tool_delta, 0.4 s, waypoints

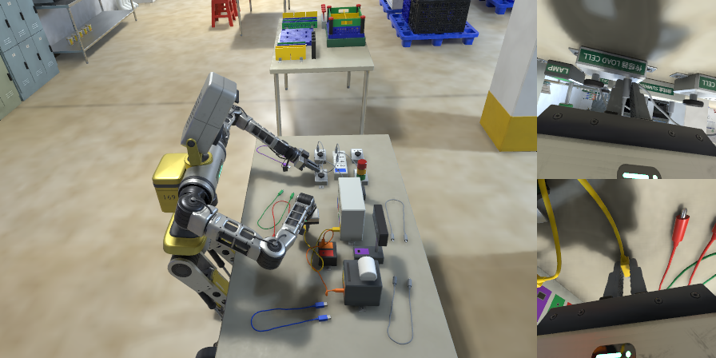R 71 1182 1212, 0 95 31, -100 0 0, 12. L 160 1159 1599, 80 59 -6, 8 0 100, 13. Base. Camera 1208, -4 60 80, 100 7 0

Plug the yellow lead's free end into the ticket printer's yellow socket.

R520505436500507538488 L513501505500504500487 B500500500
